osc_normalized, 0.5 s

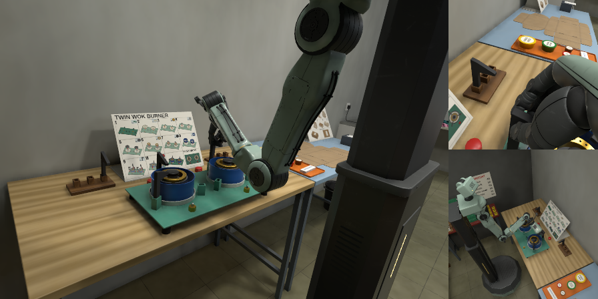R 600 -137 188, 45 -1 -89, 1 -100 2, 6, tips 19 43 149, 30 68 150, 7 68 150, -14 51 67. Base. Camera -247 589 503, 70 -65 -30, -66 -75 10

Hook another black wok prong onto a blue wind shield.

[0.000, 0.000, -0.066, 0.000, 0.000, 0.000, 1.00, 0.000, 0.000, 0.000, 0.000, 0.000, 0.000, 0.000, 0.000, 0.000, 0.000, 0.000, 0.000, 0.000, 0.000, 0.000]
